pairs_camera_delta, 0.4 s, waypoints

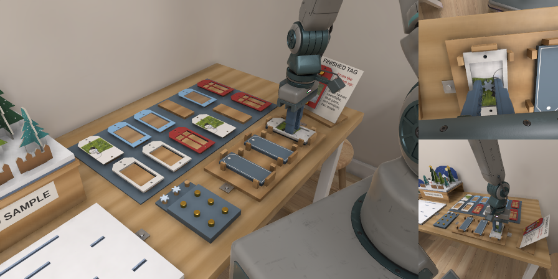R 208 -33 856, -1 82 58, -65 43 -62, 17. Base. Camera 496, 1 -82 -58

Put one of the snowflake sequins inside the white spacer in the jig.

position x=+0 y=+0 z=+0 rotation rx=+0.2 ry=+0.3 rz=-0.4 grip=+15 | base forward=+0 left=+0 turn_left=+0.0
